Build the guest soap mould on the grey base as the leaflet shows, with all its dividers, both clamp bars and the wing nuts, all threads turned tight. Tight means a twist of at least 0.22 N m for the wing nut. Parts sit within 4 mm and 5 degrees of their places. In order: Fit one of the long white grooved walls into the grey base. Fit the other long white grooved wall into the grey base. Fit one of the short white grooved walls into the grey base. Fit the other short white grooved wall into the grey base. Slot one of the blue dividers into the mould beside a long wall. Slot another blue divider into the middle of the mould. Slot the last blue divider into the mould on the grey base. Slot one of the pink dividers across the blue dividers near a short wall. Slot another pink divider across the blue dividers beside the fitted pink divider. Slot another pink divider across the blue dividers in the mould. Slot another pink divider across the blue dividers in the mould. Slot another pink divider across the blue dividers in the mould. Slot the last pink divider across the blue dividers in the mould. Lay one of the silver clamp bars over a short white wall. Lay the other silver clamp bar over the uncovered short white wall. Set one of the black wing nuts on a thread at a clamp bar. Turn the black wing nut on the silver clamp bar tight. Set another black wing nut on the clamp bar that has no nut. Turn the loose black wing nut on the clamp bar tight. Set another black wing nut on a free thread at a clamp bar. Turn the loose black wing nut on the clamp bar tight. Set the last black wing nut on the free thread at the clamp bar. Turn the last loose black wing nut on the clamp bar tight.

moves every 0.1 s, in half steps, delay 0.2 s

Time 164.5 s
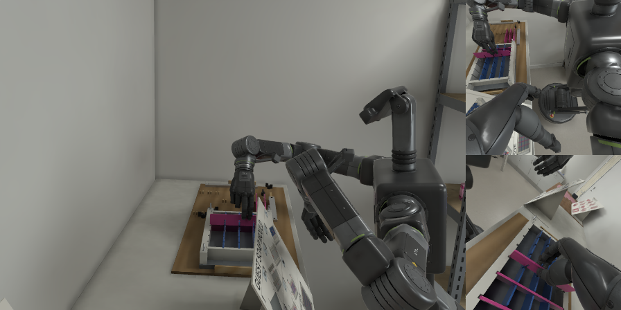C515 R515639599498600495498495400000t515540624i524555625m506555625r490543556l478542551e571608673 L567614505555581482513470405096t515512623i521394624m504394625r487393622l472396602e575607434

hold
hold
Ri498494498m499492496
R504496502
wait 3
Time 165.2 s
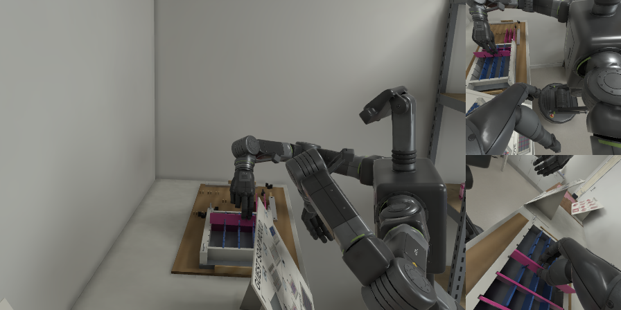C515 R515639598498600495498495400000t515540624i524555626m506554625r490543556l478542551e571608673 L567614505555581482513470405096t515512623i521394624m504394625r487393622l472396602e575607434

R501498502502498499500
R501500502500494497500
R501502502500494497500
R503508503
R503510503
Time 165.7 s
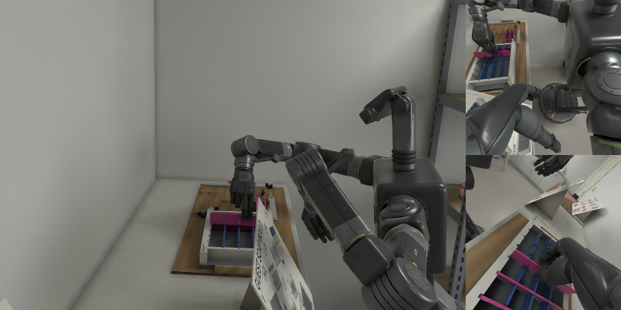C515 R515639599499600495500495400000t515540624i523555626m506554625r490543556l478542551e571608672 L567614505555581482513470405096t515512623i521394624m504394625r487393622l472396602e575607434

R503508503t500512496m500493496
hold
hold
R503498500
